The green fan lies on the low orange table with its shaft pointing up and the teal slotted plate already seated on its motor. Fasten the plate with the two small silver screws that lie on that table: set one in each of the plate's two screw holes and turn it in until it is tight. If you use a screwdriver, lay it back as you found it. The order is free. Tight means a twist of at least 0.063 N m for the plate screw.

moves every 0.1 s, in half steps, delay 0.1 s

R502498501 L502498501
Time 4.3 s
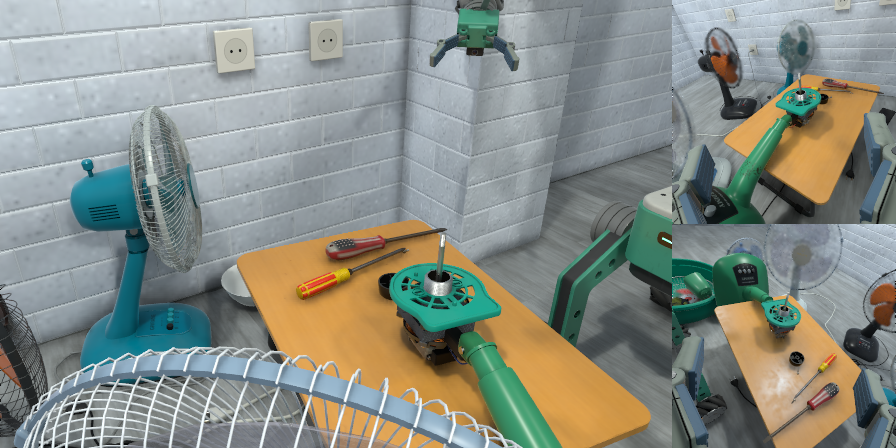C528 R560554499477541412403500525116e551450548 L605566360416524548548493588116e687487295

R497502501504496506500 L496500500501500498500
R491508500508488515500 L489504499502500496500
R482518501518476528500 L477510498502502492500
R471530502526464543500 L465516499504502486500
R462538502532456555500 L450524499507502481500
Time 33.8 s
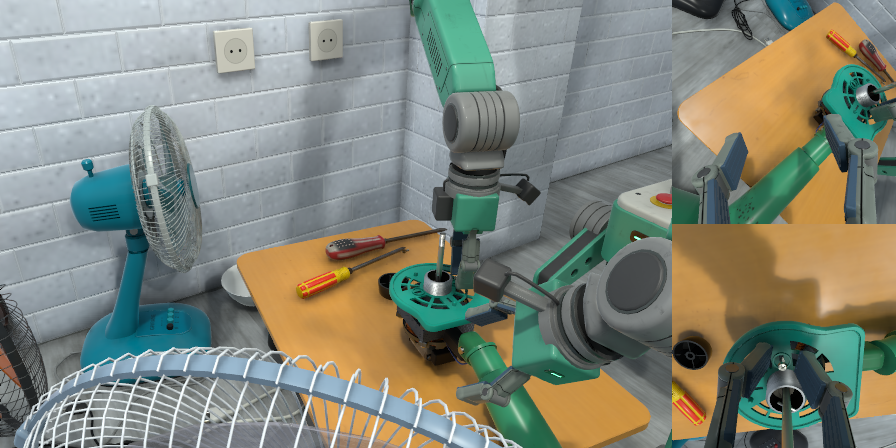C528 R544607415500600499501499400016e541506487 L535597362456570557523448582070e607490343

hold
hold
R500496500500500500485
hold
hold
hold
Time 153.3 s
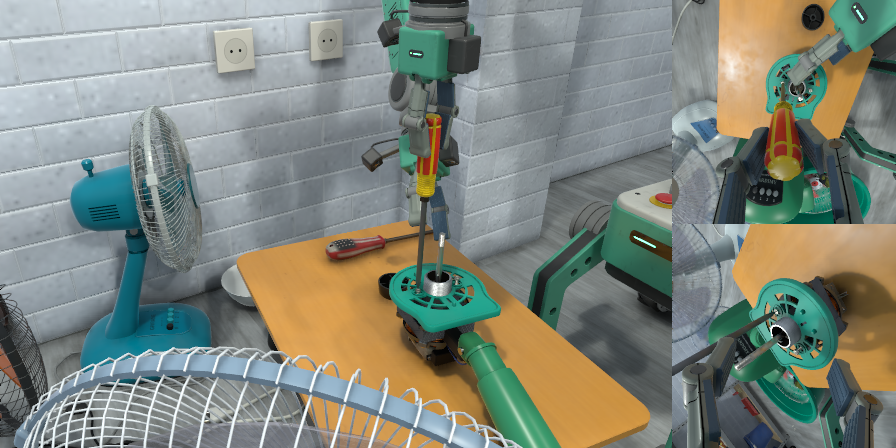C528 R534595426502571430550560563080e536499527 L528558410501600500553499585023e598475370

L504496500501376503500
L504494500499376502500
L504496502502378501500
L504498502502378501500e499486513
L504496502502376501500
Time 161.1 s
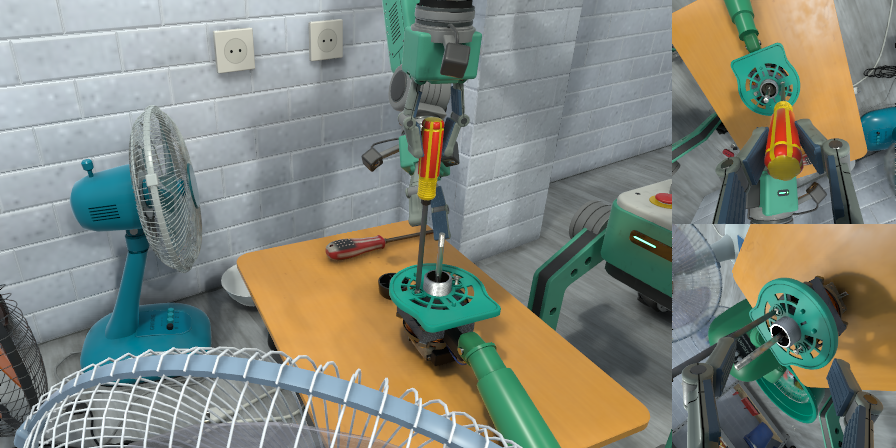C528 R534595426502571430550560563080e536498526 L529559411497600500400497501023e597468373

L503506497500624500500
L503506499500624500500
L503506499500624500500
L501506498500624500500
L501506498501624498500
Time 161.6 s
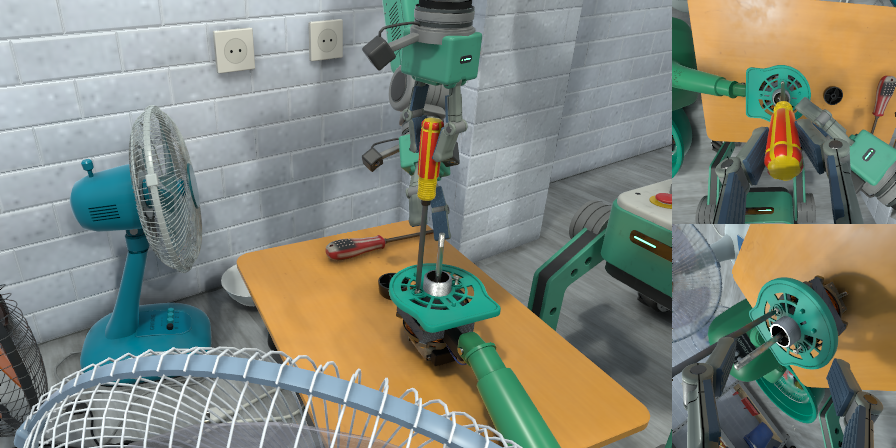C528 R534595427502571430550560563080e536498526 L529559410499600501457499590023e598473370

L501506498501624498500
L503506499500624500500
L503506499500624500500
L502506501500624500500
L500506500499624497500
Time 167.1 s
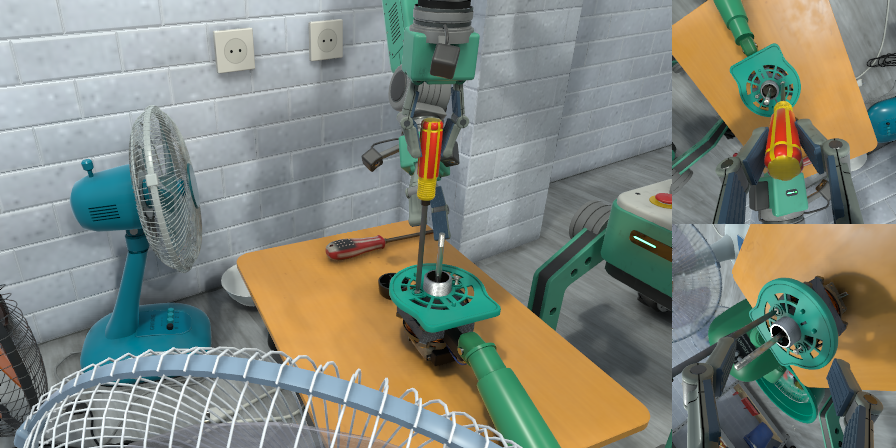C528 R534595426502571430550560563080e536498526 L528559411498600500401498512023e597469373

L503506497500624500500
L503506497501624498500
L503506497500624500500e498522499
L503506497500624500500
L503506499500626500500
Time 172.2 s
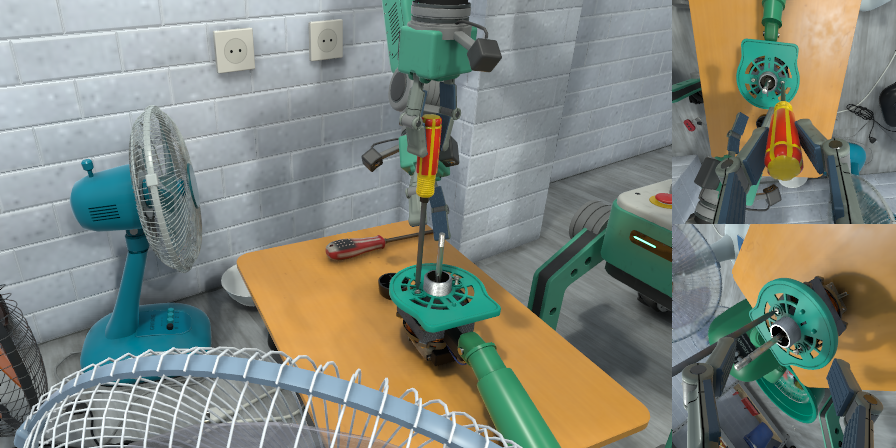C528 R534595427502571430550560563080e536498527 L528558411498600498422497438023e597466377

hold
hold
L503498499
L503502499500508500500
L503502499500550500500
L505502498500594500500e496516494
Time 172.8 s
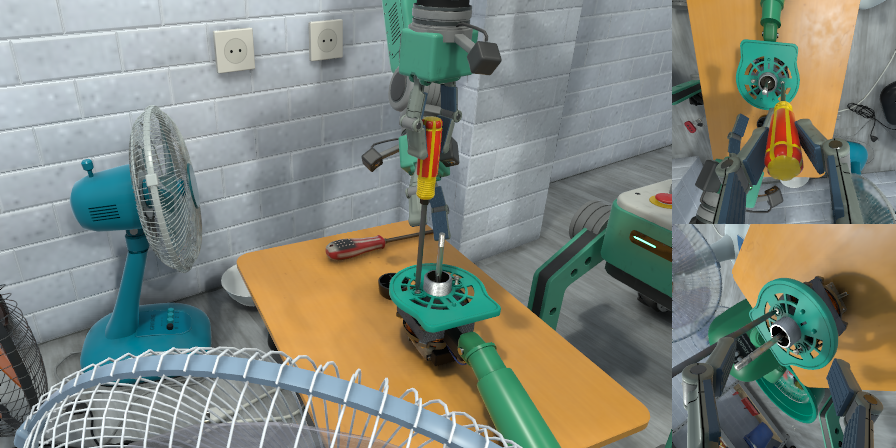C528 R534595427502571430550560563080e536498526 L528559411498600498413497450023e597467376

L505500498500616500500
L504502500500622500500
L503502499500624500500
L503504497500624500500
L503504497500622500500
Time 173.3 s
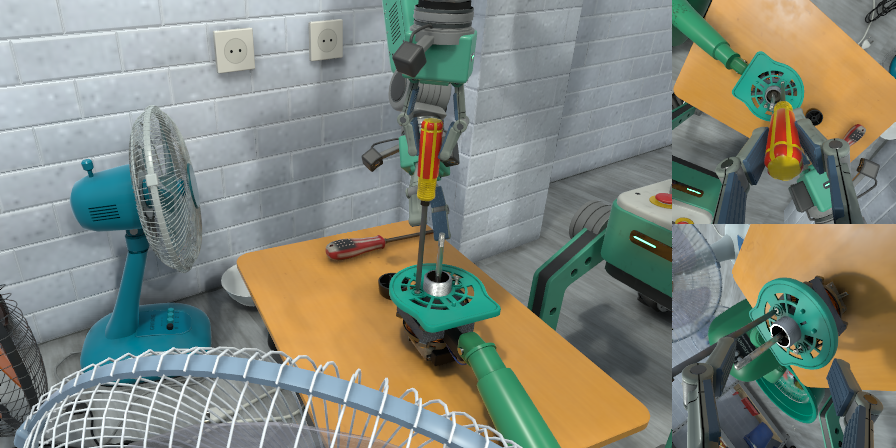C528 R534595427502571430550560563080e536498526 L529559411498600500416498554023e597470372

L503504499500622500500
L501504498501622498500
L501504498501624498500
L503504499500624500500
L503504499500624500500
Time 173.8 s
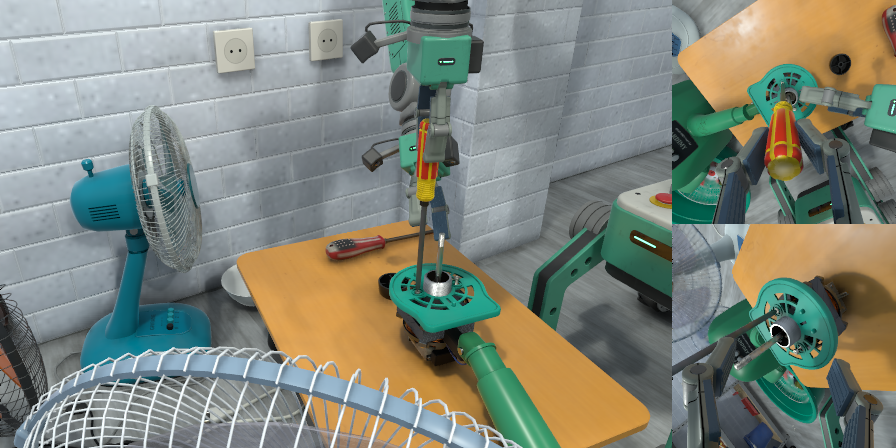C528 R534595427502571430550560563080e536498526 L528559410500600500523500597023e598475370

L503504499500624500500
L501504498500624500500
L500504500500624500500
L500504500498624499500e500516511
L502504501498624499500
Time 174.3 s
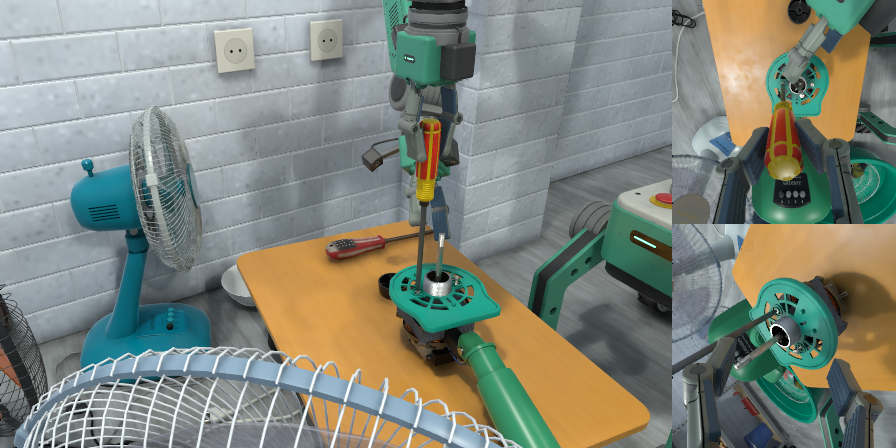C528 R534595426502571430550560563080e536498526 L528559410501600499594499533023e598478370

L502504501500624500500
L502504501500624500500
L501504503498624499500
L503504503498624499500
L503504503500616500500
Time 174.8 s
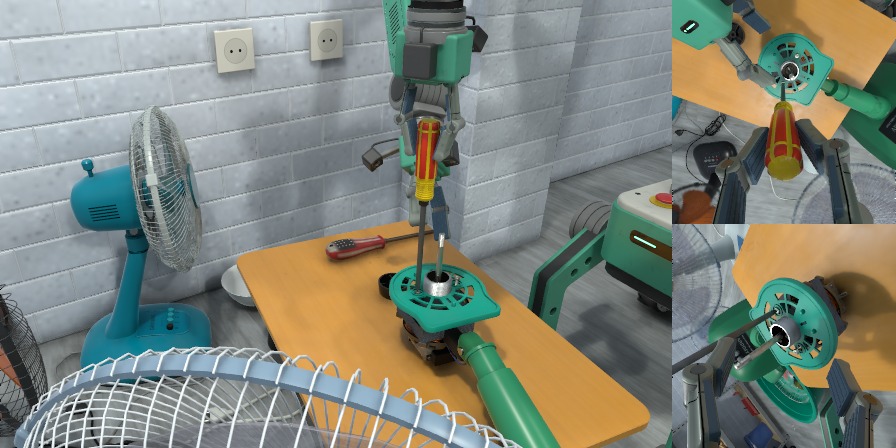C528 R534595427502571430550560563080e536498526 L527559411500600497571498430023e598480370

L504504502500574500500
L504502502500530500500
L504496500
L503488499
L503486499
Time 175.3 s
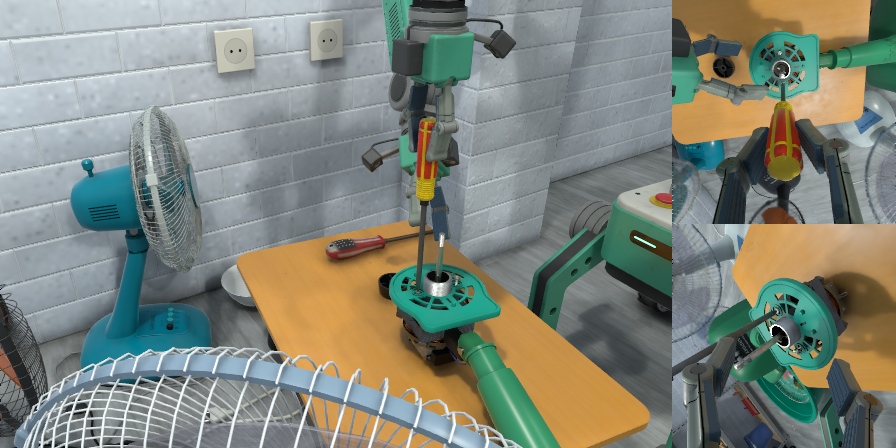C528 R534595427502571430550560563080e536498526 L528559411499600497544498410023e598480369

hold
hold
hold
L503496499500450500500
L503496499500400500500e497498516
L503496499501380503500
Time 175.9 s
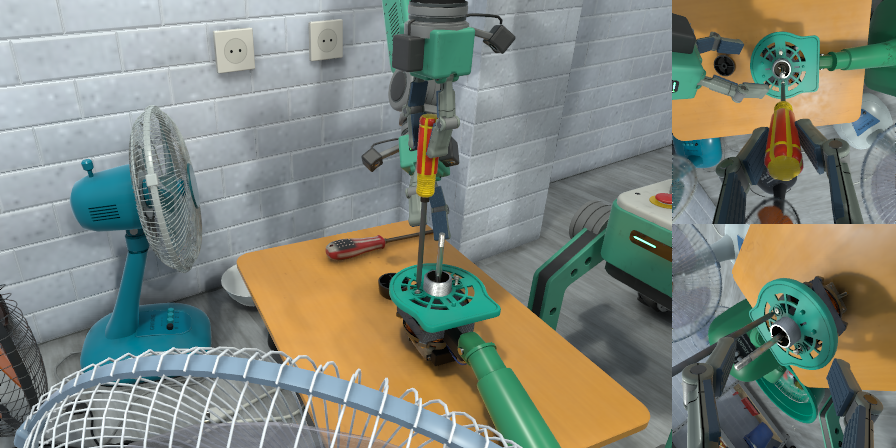C528 R534595426502571430550560563080e536498527 L528558411500600497564498423023e598479370

L503496497501378503500
L503498497501378503500
L503496497502378501500
L504496500502378501500
L505496498502378501500
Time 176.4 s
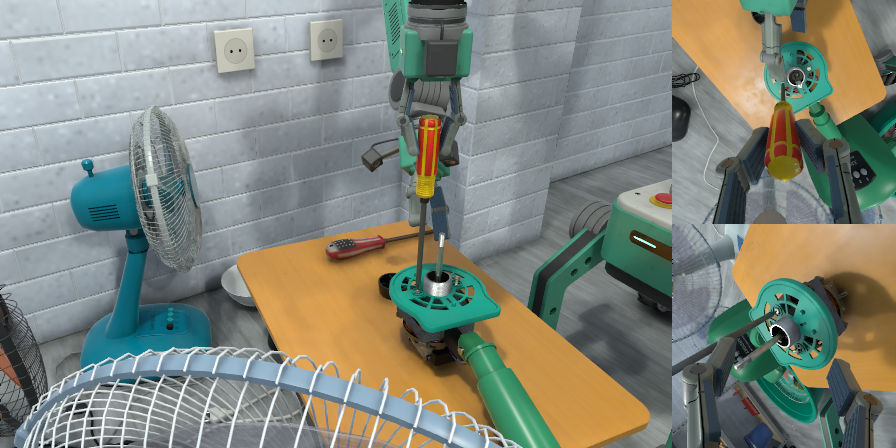C528 R534595427502571430550560563080e536498526 L528558410501600499597499523023e598477370

Re498496495 L504496500500376500500e499490508
L504496500499376502500
L504494502499378502500
L504496500501378503500
L504496502502378501500
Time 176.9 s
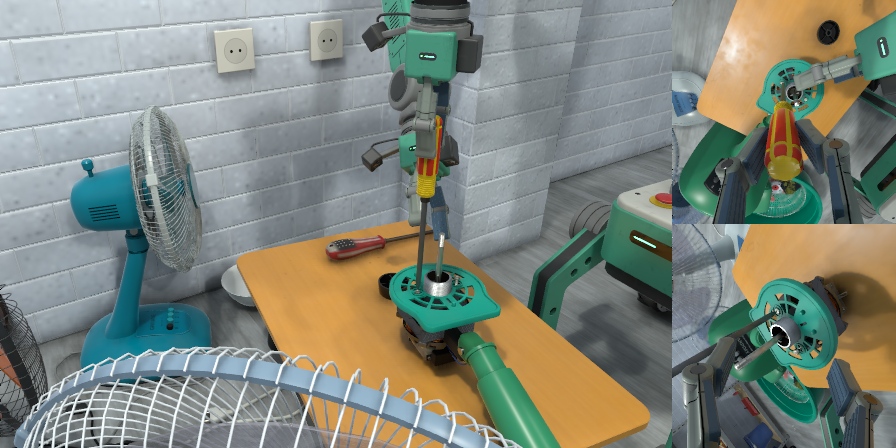C528 R534595426502571430550560563080e536498526 L528558410500600500510500599023e598473370

L504496502502378501500
L504496502502378501500
L502496501501376503500
L502496501499376502500e498486521
L501496503500378500500
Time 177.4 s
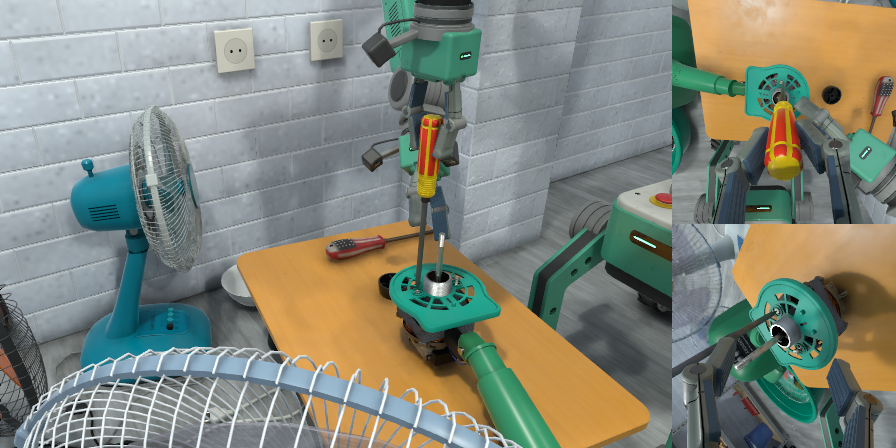C528 R534595426502571430550560563080e536498526 L529558411498600501415498552023e598469372

L501496503502378501500
L500496500501378503500
L501496498499378502500
L501496498500386500500
L502498501502426501500
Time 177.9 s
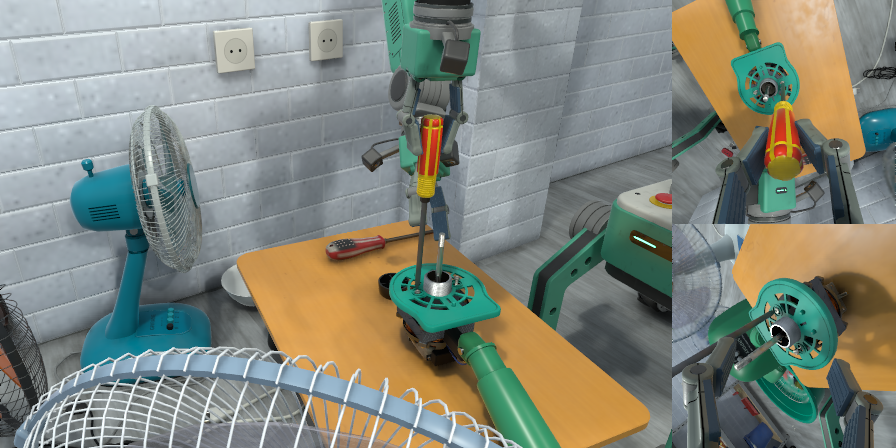C528 R534595427502571430550560563080e536498526 L528558411498600499410497457023e597466376

hold
L503496499
L503494499500500500500
hold
L503496497
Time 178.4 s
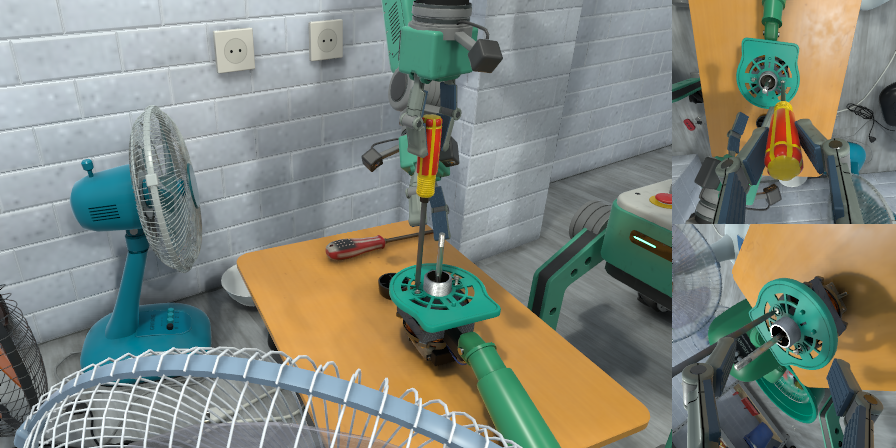C528 R534595426502571430550560563080e536498526 L528558411498600499422497438023e597466377

L503498497
L502500496
L503504499500508500500
L504504500500550500500e498510504
L504502500500594500500
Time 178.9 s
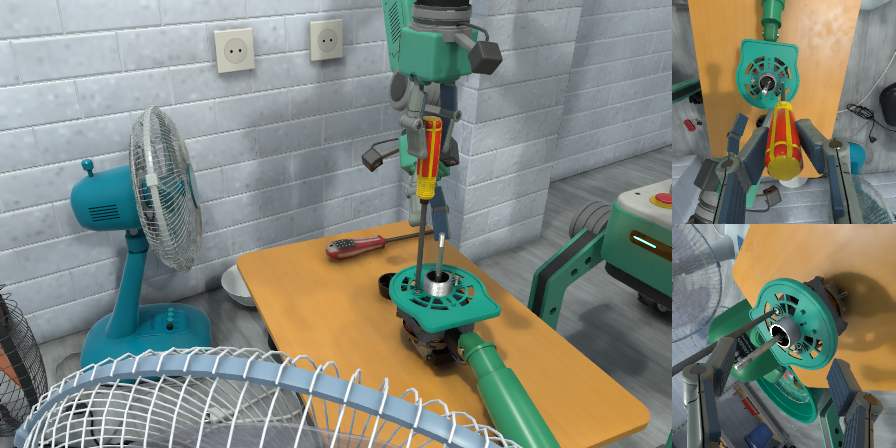C528 R534595426502571430550560563080e536498526 L528559411498600499418498443023e597466376

L504500500498618499500
L504502500498622499500
L505502498500622500500
L503504497501622498500
L503504497501624498500
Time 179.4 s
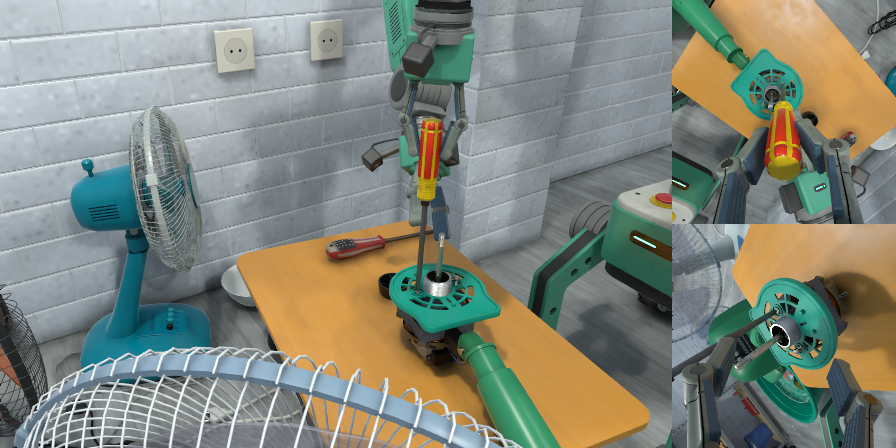C528 R534595427502571430550560563080e536498526 L529559411498600500410498544023e597470372

L503504499500624500500
L503504497500624500500
L503504497501624498500
L501504498499624497500
L503504499498624499500
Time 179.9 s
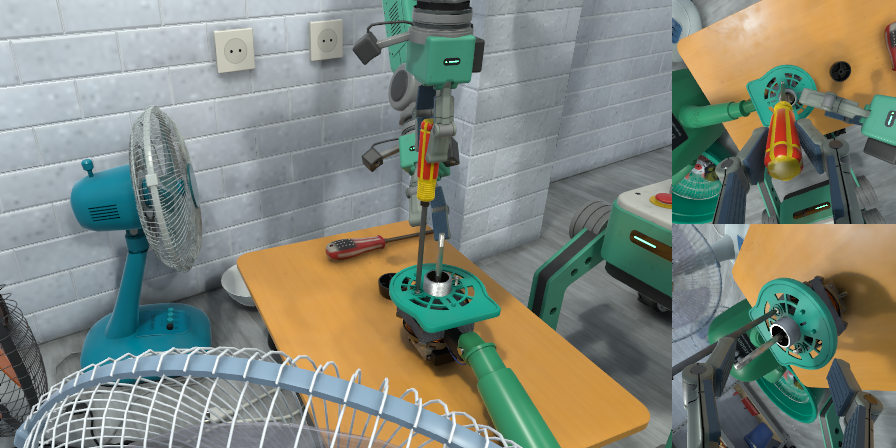C528 R534595427502571430550560563080e536498526 L528559410500600501500499600023e598475370

L503504499500626500500
L503504499500626500500
L500504500498626499500
L500504500499626497500
L500504500498624499500
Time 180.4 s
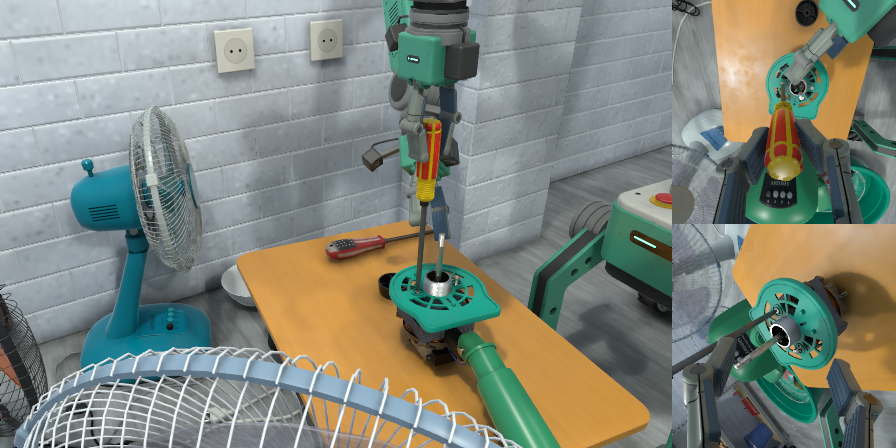C528 R534595427502571430550560563080e536498526 L528559410501600499590500543023e598478370

L502504501500624500500e499510506
L502504501500624500500
L503504503498626499500
L503504503498626499500
L504504502498618499500
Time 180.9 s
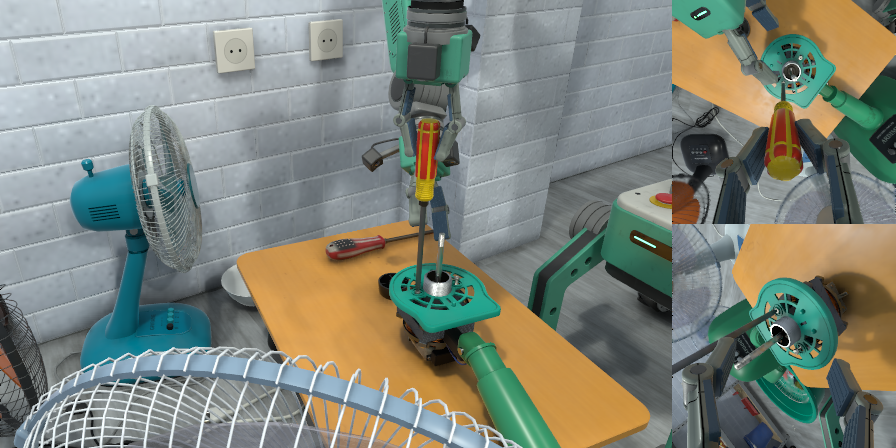C528 R534595426502571430550560563080e536498526 L528559411500600498579499438023e598480370

L503504499500576500500
L503502499500530500500
L503494499
L504488502
L503486499
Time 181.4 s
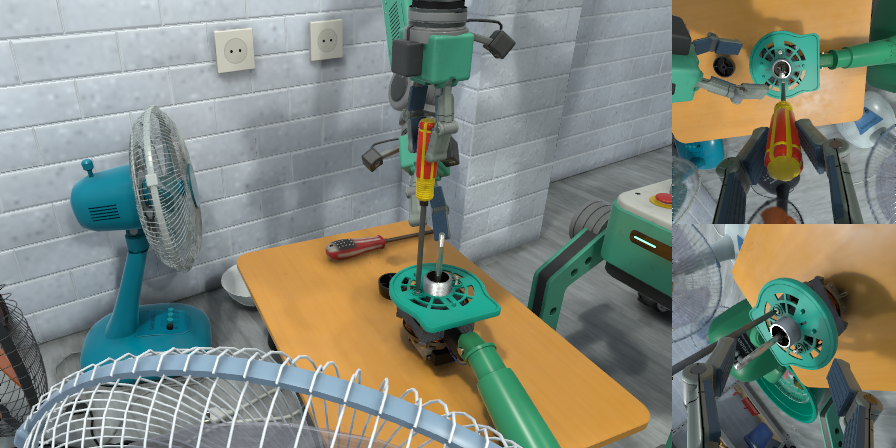C528 R534595427502571430550560563080e536498526 L528559411499600497544498410023e598479370

L503490499500500500500
hold
hold
L504498502500470500500
L503500503502446501500
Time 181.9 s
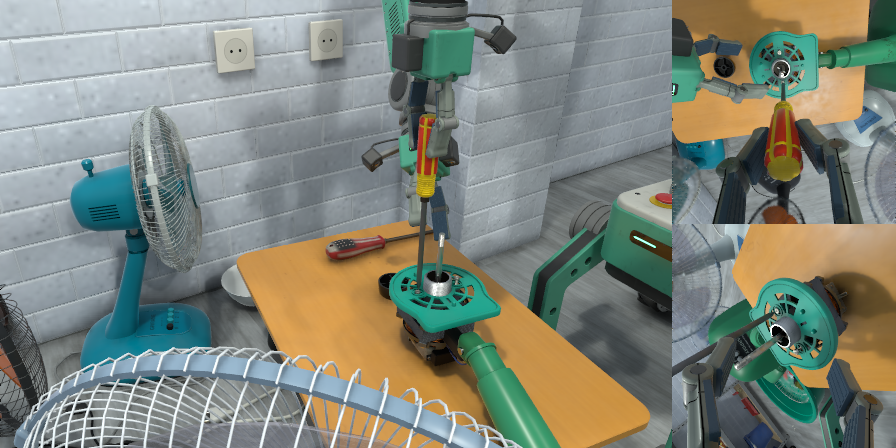C528 R534595426502571430550560563080e536498526 L528558411500600497546498411023e598479370

L502502501501458503500
L503504499499486502500
L503504499500510500500
L503504499500524500500
L503506499500534500500
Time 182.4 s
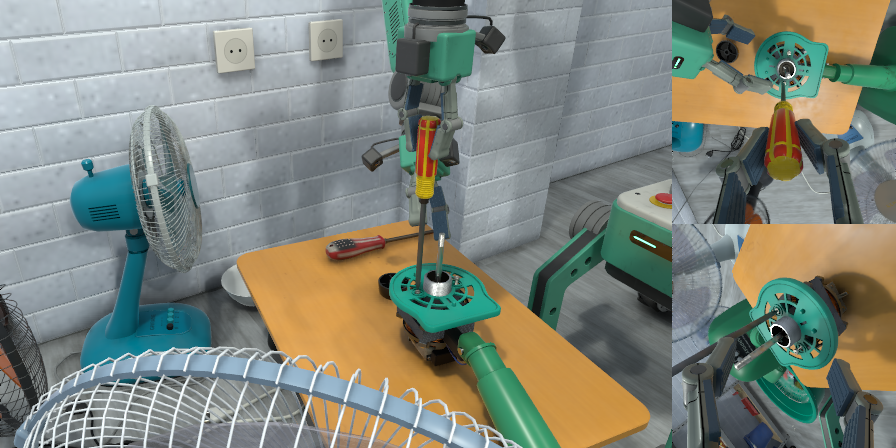C528 R534595427502571430550560563080e536498526 L528559411499600498559499420023e598480370

L503508499500542500500
L503508499498556499500
L503508499498566499500
L505508498500572500500
L504502500500572500500
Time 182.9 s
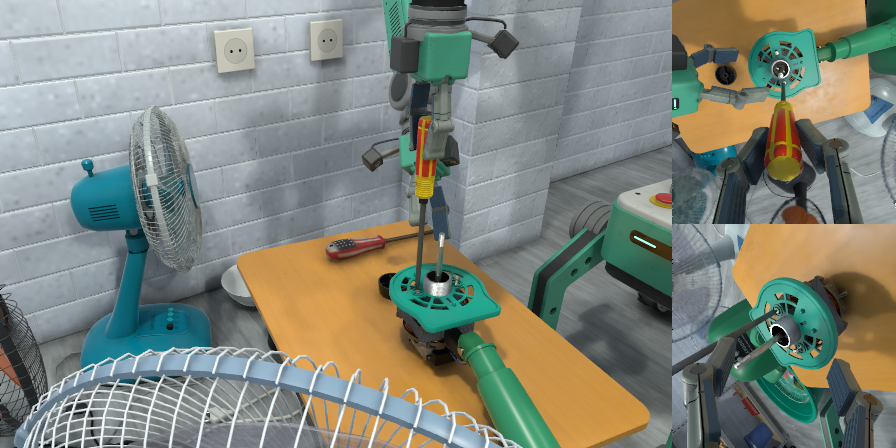C528 R534595427502571430550560563080e536498526 L527559411499600497519498402023e598481369

L504502500500574500500
L504502502500568500500
L504502502500544500500
L502502501500518500500
L503494499
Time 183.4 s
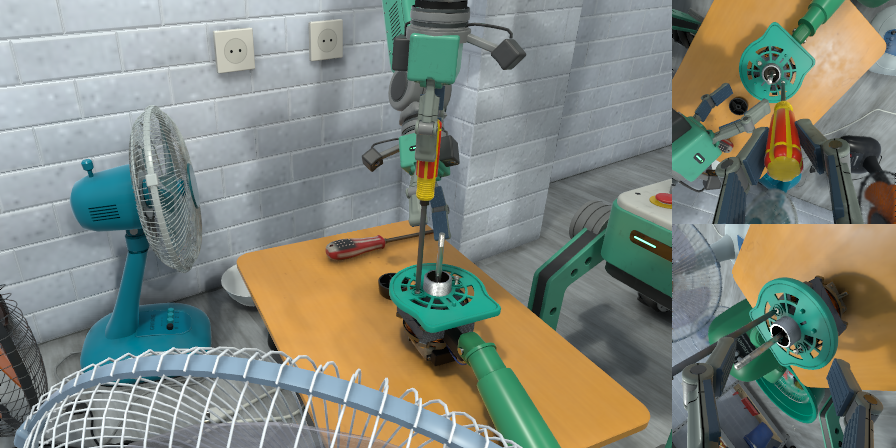C528 R534595426502571430550560563080e536498526 L528559411498600498469497405023e598481369

L503488499
L503486499
hold
hold
hold
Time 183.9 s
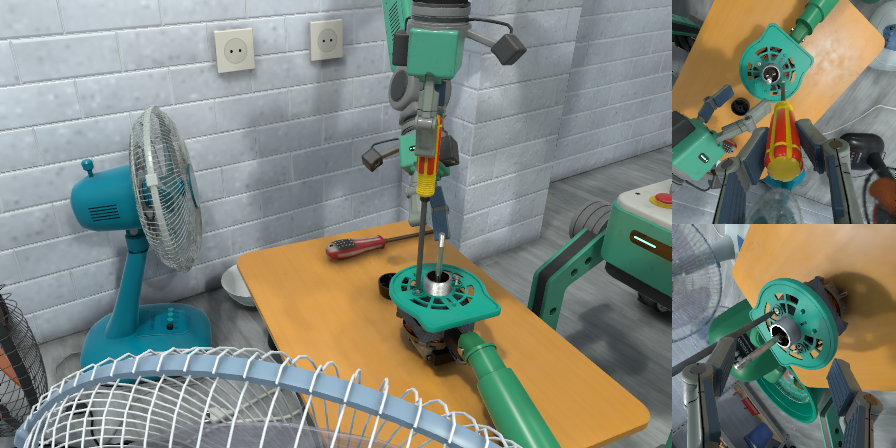C528 R534595426502571430550560563080e536498526 L528558411498600498468498405023e598480368

L503486499500452500500
L504478495502404501500
L506480492501382503500e497482503
L507488488502382501500e500482500
L508490486502382501500e502488494
